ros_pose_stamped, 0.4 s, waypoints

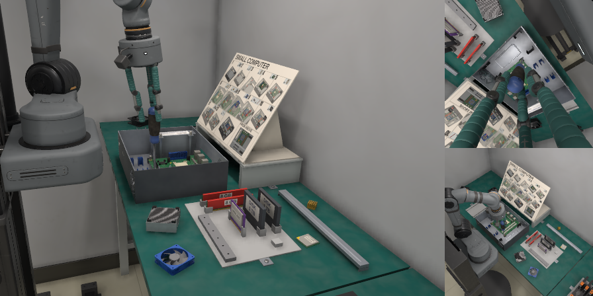R 295 52 220, 14 1 -99, -99 -2 -14, 37. Base. Camera 102 -894 491, 37 86 -35, 93 -37 5
pose: {position: {x: 0.2954, y: 0.0518, z: 0.2197}, orientation: {x: -0.712, y: 0.699, z: -0.046, w: 0.050}}
gripper: {position: 0.0366}
base: {forward: 0.0000, left: 0.0000, turn_left: 0.000}

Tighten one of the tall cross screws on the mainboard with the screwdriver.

pose: {position: {x: 0.3037, y: 0.0580, z: 0.2184}, orientation: {x: -0.711, y: 0.699, z: -0.046, w: 0.050}}
gripper: {position: 0.0002}
base: {forward: 0.0000, left: -0.0001, turn_left: 0.000}
